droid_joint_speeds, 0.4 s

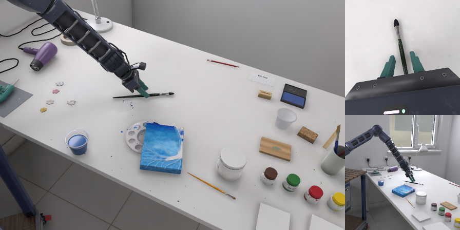R joints -49 54 -19 95 -60 15 107, 901 334 781, 60 -10 -79, -17 -99 0, 40. Camera 616 -593 1633, 29 63 -71, 94 -34 9

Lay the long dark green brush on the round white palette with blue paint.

[-0.01, 0.04, -0.02, -0.02, -0.01, -0.04, 0.01, 0.64]
